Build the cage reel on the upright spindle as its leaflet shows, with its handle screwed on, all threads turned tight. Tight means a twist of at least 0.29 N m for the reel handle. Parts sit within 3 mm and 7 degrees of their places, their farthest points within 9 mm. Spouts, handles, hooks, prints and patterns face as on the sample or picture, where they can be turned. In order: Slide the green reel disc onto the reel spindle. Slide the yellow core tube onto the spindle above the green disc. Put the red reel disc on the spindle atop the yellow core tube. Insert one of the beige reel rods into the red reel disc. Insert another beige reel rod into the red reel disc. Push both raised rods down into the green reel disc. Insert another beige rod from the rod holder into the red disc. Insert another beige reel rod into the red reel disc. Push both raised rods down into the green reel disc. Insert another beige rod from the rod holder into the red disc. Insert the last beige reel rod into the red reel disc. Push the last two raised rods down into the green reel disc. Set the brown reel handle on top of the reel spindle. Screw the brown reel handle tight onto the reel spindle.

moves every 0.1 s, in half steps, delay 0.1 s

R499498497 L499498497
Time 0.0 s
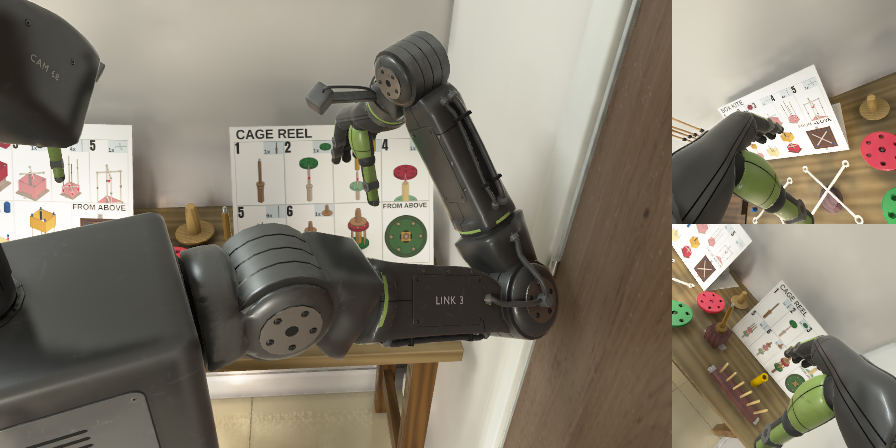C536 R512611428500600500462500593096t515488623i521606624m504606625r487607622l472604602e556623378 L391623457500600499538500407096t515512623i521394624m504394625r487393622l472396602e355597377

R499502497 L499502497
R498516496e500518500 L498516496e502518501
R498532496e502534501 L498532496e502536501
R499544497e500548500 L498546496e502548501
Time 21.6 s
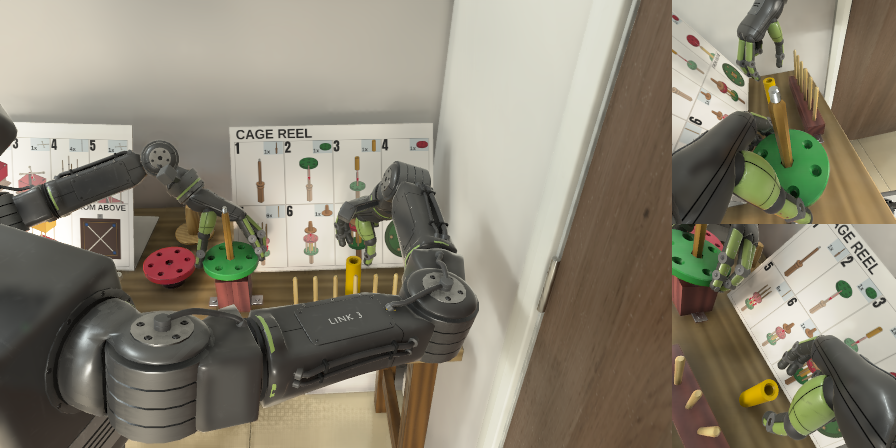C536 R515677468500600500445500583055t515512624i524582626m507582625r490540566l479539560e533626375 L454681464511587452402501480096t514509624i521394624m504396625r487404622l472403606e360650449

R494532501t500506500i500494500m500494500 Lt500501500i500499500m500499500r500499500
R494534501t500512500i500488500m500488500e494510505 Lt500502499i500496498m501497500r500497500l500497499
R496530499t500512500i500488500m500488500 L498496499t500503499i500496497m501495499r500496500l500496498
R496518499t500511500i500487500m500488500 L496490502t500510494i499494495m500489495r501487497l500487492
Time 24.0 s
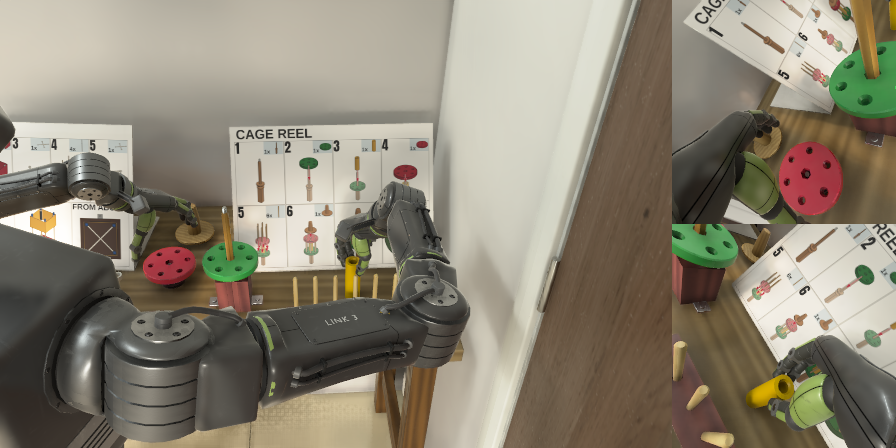C536 R514687469500600500445500583020t515528624i525564626m506562625r490542556l478541551e531630376 L420683479501600500440500420096t515522617i521384618m504383620r487383616l472386595e330645444

Rt503528490i497482494
hold
Rt504528489
hold
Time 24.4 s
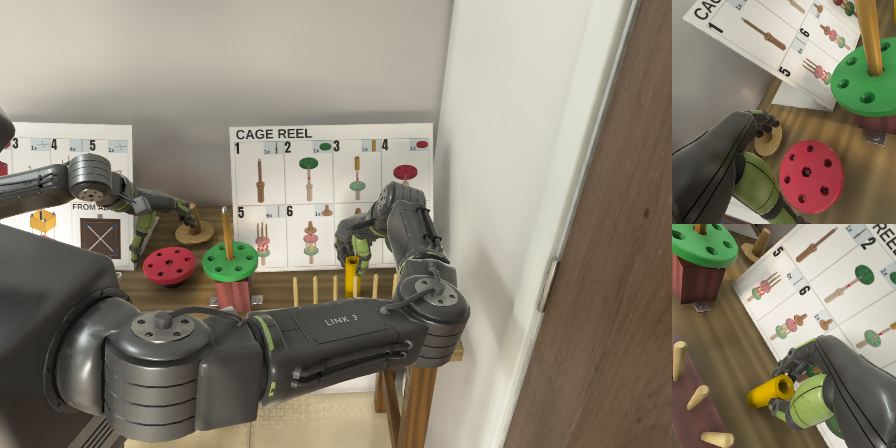C536 R514687469500600500445500583019t515528624i525564626m505562625r490543556l478542551e531630376 L420683479500600500441500419096t515522617i521384618m504383620r487383616l472386595e330645444

Rt504527490
L499498497
hold
Rt504525491i496483494m501490496 L501498498
hold
Rt504524492m500491497
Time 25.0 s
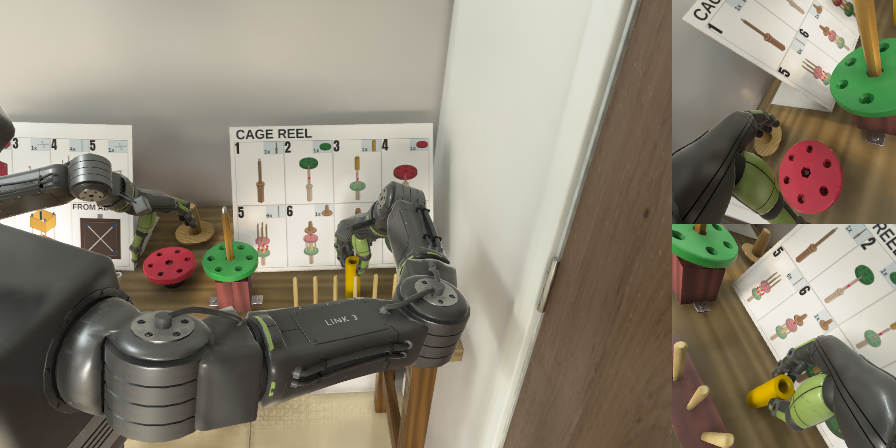C536 R514687469500600500445500583019t515528624i525564626m506562625r490543556l478542551e531630376 L420683479500600500441500419096t515522617i521384618m504383620r487383616l472386595e330645444

hold
R498494499t503523492i496484494 L498504499
R498488499 L498512496
R494474498m500492496 L498526496
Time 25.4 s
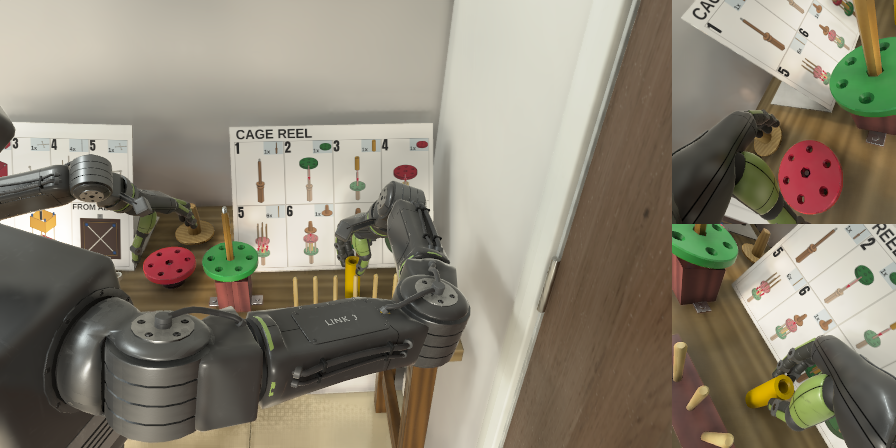C536 R514687469500600500445500583019t515528624i525564626m506562625r490543556l478542551e531630376 L420684479500600500441500419096t515522617i521384618m504383620r487383616l472386595e330645444

R483456496 L498540496
R469442496t503524492m500491496 L498548496t501491506i500511507m500513506r500513506l500510508
R453434495t503525491i497483494 L498548496t501488506
R441428494t503526491 L499538497t500490505i500514506m500513504r500512505l500510507
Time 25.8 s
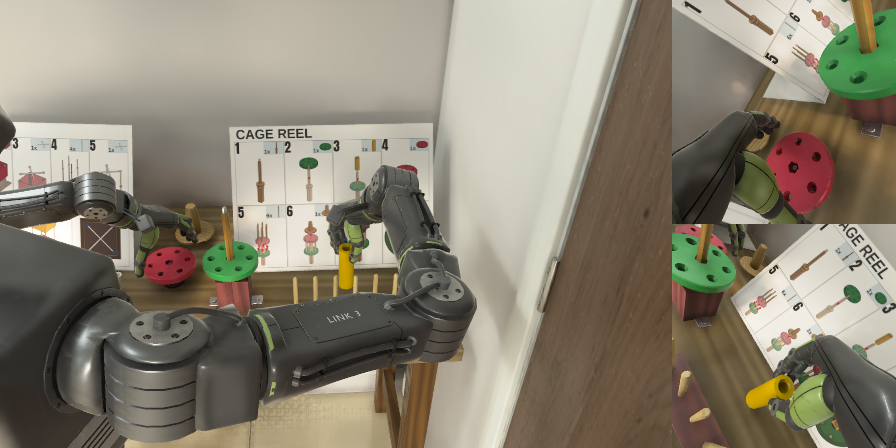C536 R509677468500600500445500583019t515528624i524564626m506562625r490543556l478542551e533627375 L420693478500600500441500419096t515518620i521388621m504389623r487389619l472391599e330648442

R437424493 L498522499t500488503m500510501r500509501l500505503
R435424492i496482494 L497512498t500493502i500503501m500502500r500505500l500503502
R434424494t504526491e496462517 Lt501473505i500511503m500504501
R434424494e493460522 Lt502455502i500521504m500509501
